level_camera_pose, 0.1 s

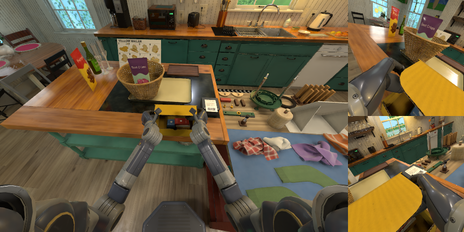R 113 562 496, -42 58 69, 83 -6 56, 74, tips 15 3 124, 24 93 124, 6 91 125, -10 40 65, -22 40 57. L -109 558 492, 37 58 72, 87 6 -50, 1, tips 15 -38 124, 23 -56 126, 6 -52 125, -10 -43 56, -22 -42 51. Base. Head 0 49. Camera 677, 0 76 65, 100 0 0
R528640374458558569583494556074t500500500i500500500m500500500r500500500l500500500 L473640373537558572587506450001t500500500i500500500m500500500r500500500l500500500 B500500500 E500500

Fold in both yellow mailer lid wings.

R528641374458558569583494556073i500498501r500500502l500499502 L473641373538559571586506449000t499489497i497514495m499505498
